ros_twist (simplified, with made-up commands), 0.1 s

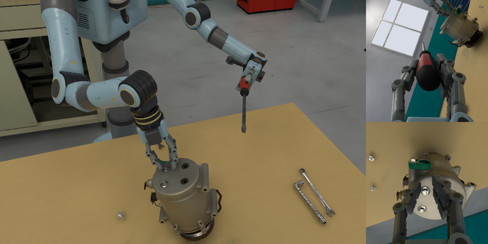R 567 -489 220, 28 3 -96, 77 59 24, 22. L 638 -83 254, 11 -98 14, -22 -17 -96, 30. Camera 851 -938 824, -35 67 -65, 88 47 1

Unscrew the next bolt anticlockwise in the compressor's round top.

right_twist: {linear: {x: 0.000, y: -0.001, z: 0.000}, angular: {x: 0.62, y: 0.04, z: -2.09}}
right_gripper: {position: 0.022}
left_twist: {linear: {x: 0.000, y: -0.001, z: 0.000}, angular: {x: 0.00, y: 0.00, z: 0.00}}
left_gripper: {position: 0.001}
